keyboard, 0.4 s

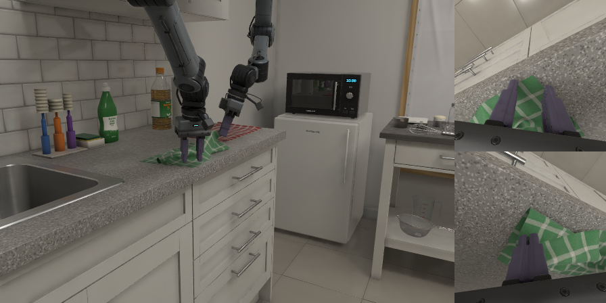R -13 247 1296, -34 94 -4, 12 0 -99, 2. L -104 280 1073, -6 99 16, -93 0 -36, 35. Base. Camera 1220, 0 24 97, 100 -1 0

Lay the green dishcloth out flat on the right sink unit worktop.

R> x2 L> d1 f16 w2 x35
